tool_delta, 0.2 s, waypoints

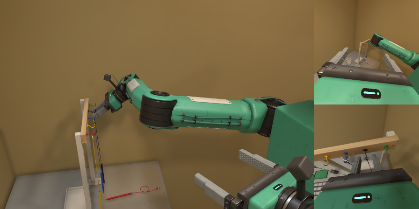R -267 601 1079, -80 58 -14, -17 0 99, 34. L 123 353 424, -60 7 80, 80 1 60, 110. Camera 1895, 0 46 89, 100 0 0

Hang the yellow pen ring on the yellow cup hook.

R495498488 L500500500500500500500
